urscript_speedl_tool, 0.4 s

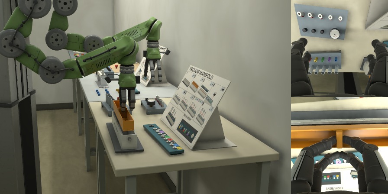R -75 406 1490, -1 100 0, -20 -1 98, 6, tips 18 -10 146, 18 11 146, -18 5 143, -18 -5 143. L 37 341 1858, 0 100 0, 24 0 -97, 126, tips 18 74 147, 18 -74 147, -18 -74 147, -18 74 147. Base. Camera 1384, 0 23 97, 100 0 0

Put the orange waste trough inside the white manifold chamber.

speedl(in_tool([-0.001, -0.002, 0.016, 0.00, 0.00, 0.00]), a=5) # right
rq_move(255) # right
set_thumb([0.000, 0.000, 0.000]) # right
set_index([0.000, 0.000, 0.000]) # right
set_middle([0.000, 0.000, 0.000]) # right
set_ring([0.000, 0.000, 0.000]) # right
speedl(in_tool([0.000, -0.001, 0.000, 0.00, 0.00, 0.00]), a=5) # left
rq_move(0) # left
set_thumb([0.000, 0.000, 0.000]) # left
set_index([0.000, 0.000, 0.000]) # left
set_middle([0.000, 0.000, 0.000]) # left
set_ring([0.000, 0.000, 0.000]) # left
set_base([0.000, 0.000, 0.000])
